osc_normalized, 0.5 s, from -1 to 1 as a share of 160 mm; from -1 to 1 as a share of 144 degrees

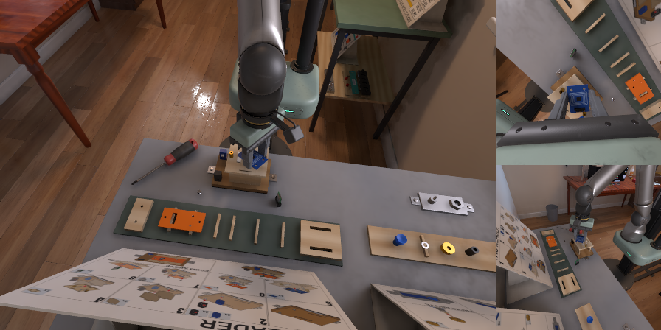R 499 32 883, 0 0 -100, 81 -58 0, 39. Camera 874 52 1359, -59 -6 -80, -14 99 3

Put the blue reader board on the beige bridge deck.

[-0.181, -0.069, -0.057, -0.002, -0.001, 0.228, 0.99]
